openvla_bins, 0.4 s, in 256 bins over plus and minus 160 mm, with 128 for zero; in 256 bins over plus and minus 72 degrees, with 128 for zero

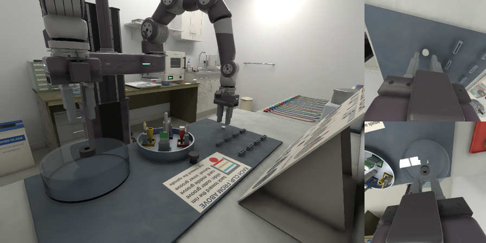R -230 -16 402, -3 94 34, -70 22 -68, 28. L 185 -4 788, -4 94 33, 72 26 -65, 31. Base. Camera 1129, 3 -94 -34

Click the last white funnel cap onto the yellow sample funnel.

128 128 128 128 128 128 77 129 138 132 128 128 128 85 128 128 128
